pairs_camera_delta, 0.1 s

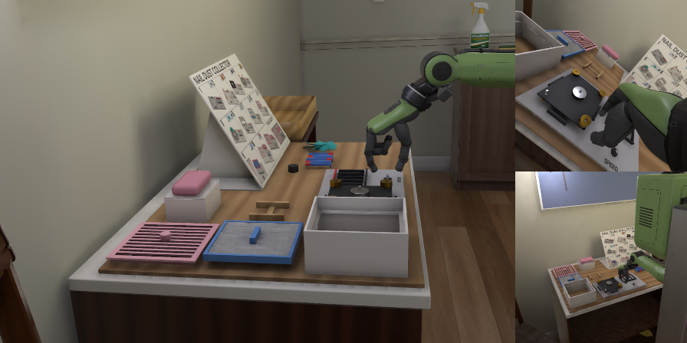R 269 -12 1255, 6 95 29, -99 3 11, 22, tips 15 22 124, 15 72 125, 7 44 74, -10 40 66. Base. Camera 1238, -6 -95 -30

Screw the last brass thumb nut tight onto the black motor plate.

position x=+10 y=-15 z=+45 rotation rx=-0.2 ry=+8.5 rz=+1.9 grip=-1 thumb thumb_x=+0 thumb_y=+0 thumb_z=+0 index index_x=+0 index_y=+0 index_z=+0 middle middle_x=+0 middle_y=+0 middle_z=+0 ring ring_x=+0 ring_y=+0 ring_z=+0 | base forward=+0 left=+0 turn_left=+0.0
